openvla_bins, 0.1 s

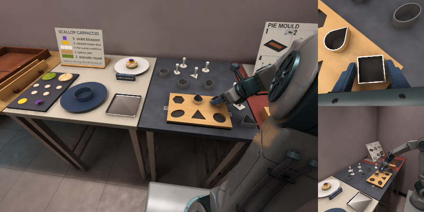R 269 -28 636, -33 26 91, 79 -44 42, 55. Base. Camera 486, 0 -69 -72

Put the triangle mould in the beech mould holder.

132 127 119 126 131 130 173 128 128 128
